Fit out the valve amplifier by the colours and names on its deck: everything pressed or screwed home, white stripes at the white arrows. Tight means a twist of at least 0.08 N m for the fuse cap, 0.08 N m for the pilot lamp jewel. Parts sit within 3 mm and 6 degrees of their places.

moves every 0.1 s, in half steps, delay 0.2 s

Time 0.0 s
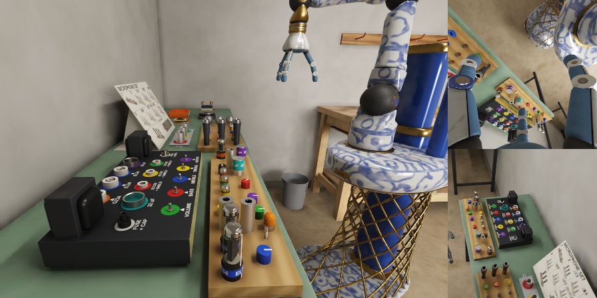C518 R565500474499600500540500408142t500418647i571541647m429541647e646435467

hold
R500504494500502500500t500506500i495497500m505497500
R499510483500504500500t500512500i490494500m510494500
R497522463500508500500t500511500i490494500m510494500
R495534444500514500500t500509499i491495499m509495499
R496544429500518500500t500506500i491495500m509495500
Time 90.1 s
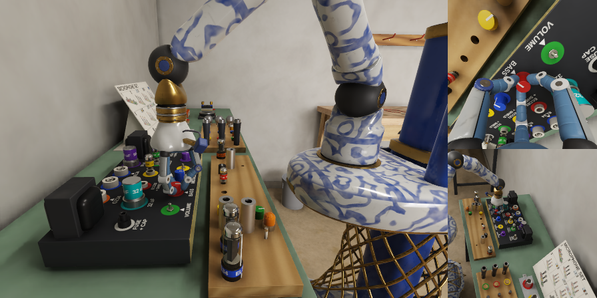C518 R474557366500600499403500474016t500486644i514508644m484506644e541447370

hold
R497496501
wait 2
Rt500519489i475486483m525487483
Rt500499500i499500500m501500500
Ri500500501m499500500
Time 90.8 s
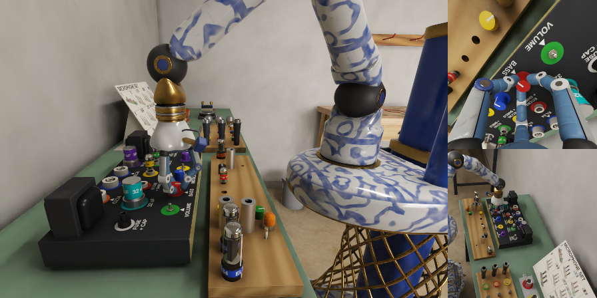C518 R474557366500600499403500474016t500486644i514508644m484507644e541447371

Rt500499500i500501500
Rt500501499i499500499
hold
R500500500t500502499m501500499
R500492500t500495500i503503500m496503500e507500492
R500476500t500491501i506505501m494506501e512494496
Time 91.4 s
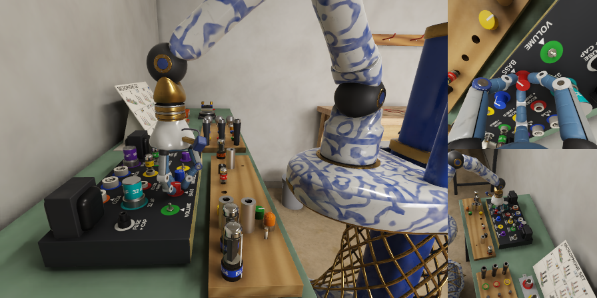C518 R474556366500600500403500474022t500482645i517509645m482508645e541447371

R506454496500496500500t500490501i507505501m494506501
R513430485500486500500t500494501i504503501m497503501
R530430466501468498500t500498501i502501501m499501501
R552448443501444498500
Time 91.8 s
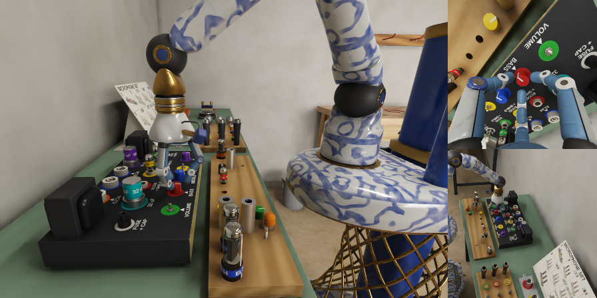C518 R474551366500600500404500473035t500474646i522513646m477512646e544445371

R567472423500428500500
R575490413500418500500
R577498412501416498500
R574502415501420498500
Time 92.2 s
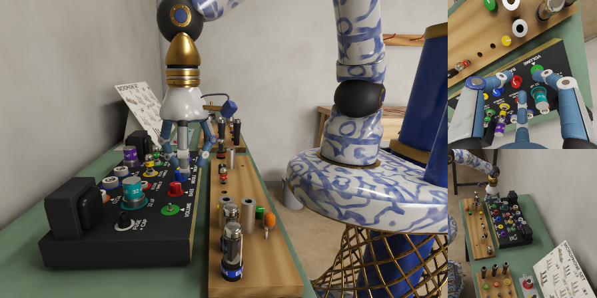C518 R485539354500600500421500439039t500472647i524514647m476513647e554438373

R562508432501434498500
R540516456498456499500
R521518475498476499500
hold
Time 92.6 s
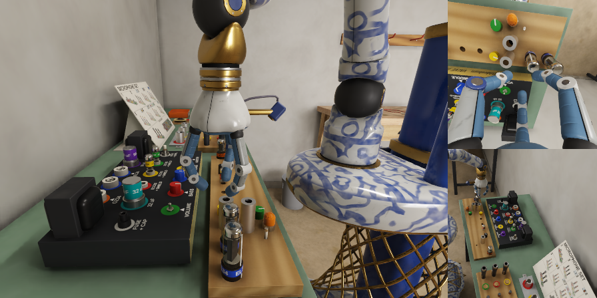C518 R500540337500600501468501405039t500472647i524514647m476513647e561435373

R503502499
hold
hold
R501504498
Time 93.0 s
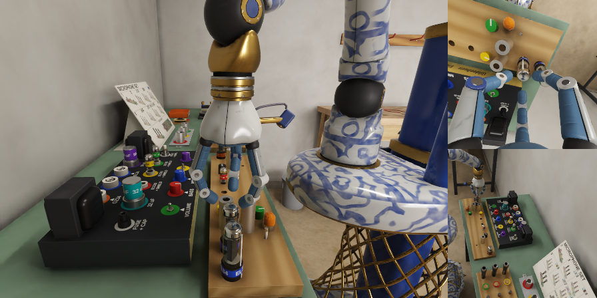C518 R503542333500600500478500402039t500472647i524514647m476513647e561436372

R503512497
R503520499
R502526501
R500530500
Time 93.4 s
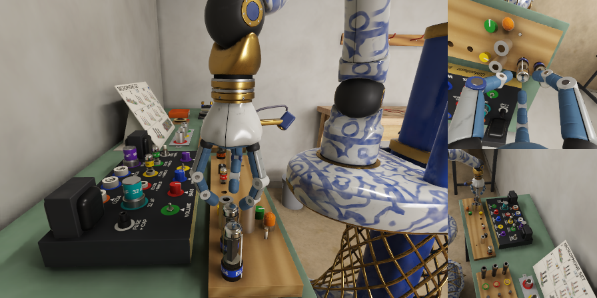C518 R504544333500600500478500403039t500472647i524514647m476513647e560436371

R500530500e493510483
R500524500
R500514500
hold
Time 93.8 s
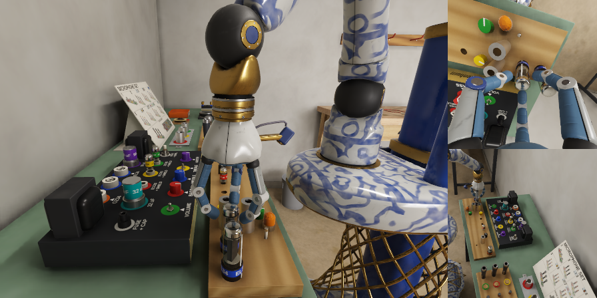C518 R504550333500600500478500403039t500472647i524514647m476513647e559438368

hold
R500500500
hold
Rt500503500i498498500m503499500
Rt500505500i496497500m505498500
Rt500505500
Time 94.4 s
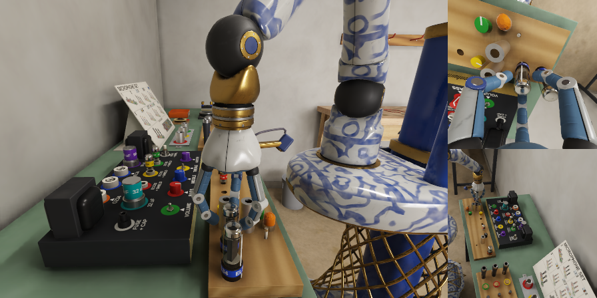C518 R504552333500600500478500403038t500473647i524514647m477513647e558439367

Rt500505500i496498500m504497500
Rt500505500i496498500m504497500
Rt500505500i496498500m504497500
Rt500500499i498499500m501500500
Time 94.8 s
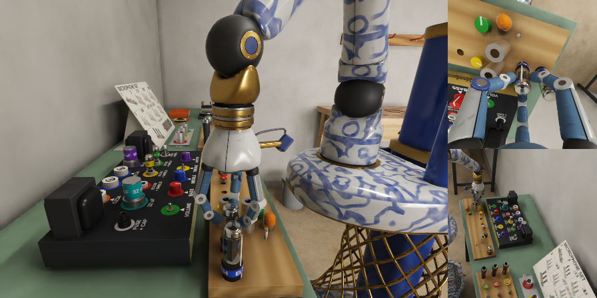C518 R504552333500600500478500403027t500479647i519511647m481511647e558439367

Rt500503498i496498498m504497498
hold
hold
R500484500t500503499i497498499m504498498
R500466500
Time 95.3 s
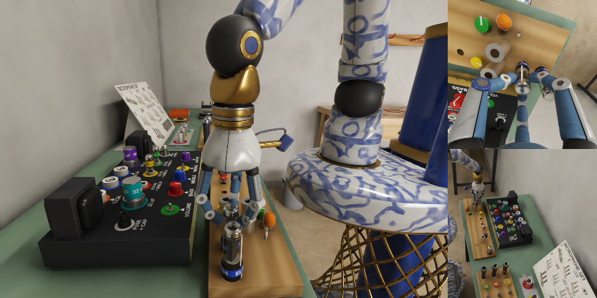C518 R504552333500600500478500403025t500480646i518511647m482510647e558439367

R499440504
R494420506
R477420520501504498500
R455434536501506498500
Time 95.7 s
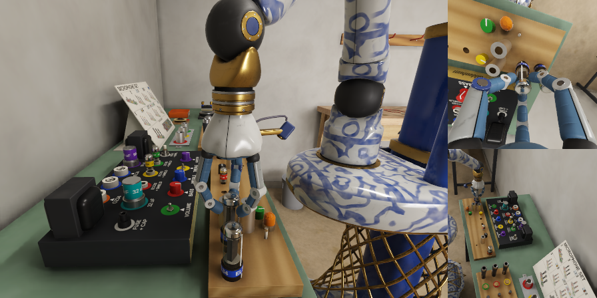C518 R503542333500600500478500403025t500480646i518510647m482510647e562435372

R431462555500510500500
R414484571500512500500
R407496577500514500500
R405500578500514500500
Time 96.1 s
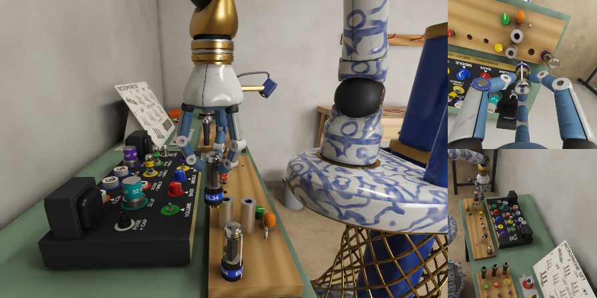C518 R494531341500600500473500404025t500480646i519510647m482510647e560434376

R405500578500514500500
R405500578502514501500e436536502
R405500578501514503500e435542506
R405500578499514502500e430548515
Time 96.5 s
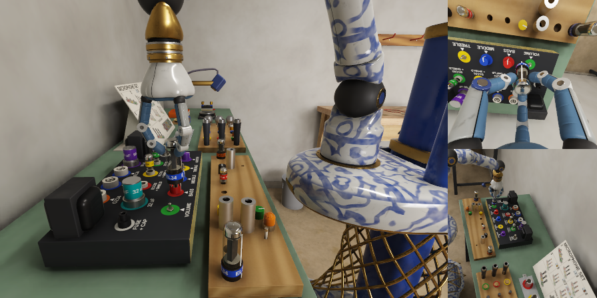C518 R473530358501600500463500407025t500480646i519510647m482510647e547440377

R404500580499514502500
R405502578501512503500
R409502573501512503500
R418504566499512502500
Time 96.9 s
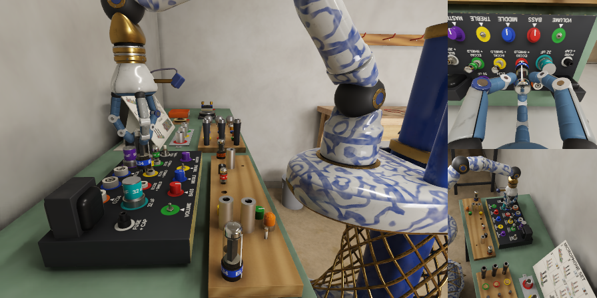C518 R452530375501600500454500411025t500480646i519510647m482510647e532451380

R440512548499510502500
R463518530
R484512511
R495504503
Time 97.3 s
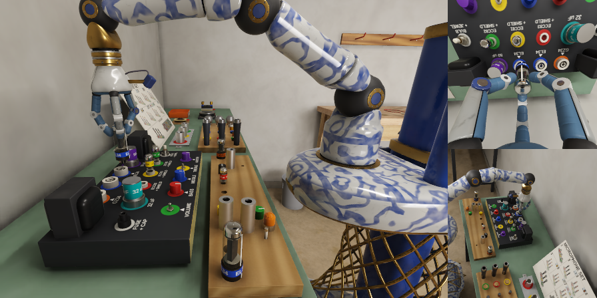C518 R435532389501600500447501415025t500480646i519510647m482510647e516467388

hold
hold
R500502500
R500508500498502499500
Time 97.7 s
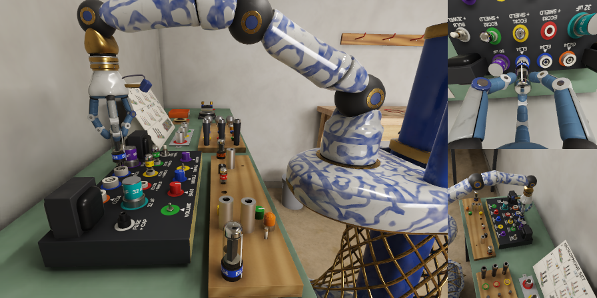C518 R433534391501600500446500416025t500480646i519510647m482510647e514470389

R500512500
R500514500
R502514501
R502512501
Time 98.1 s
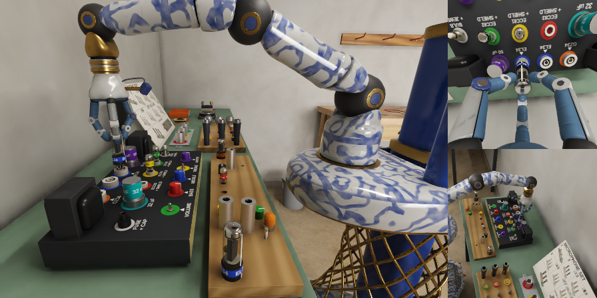C518 R433536391501600499445500416025t500480646i519510647m482510647e514470389

R500512500
R500512500
R500508500
hold
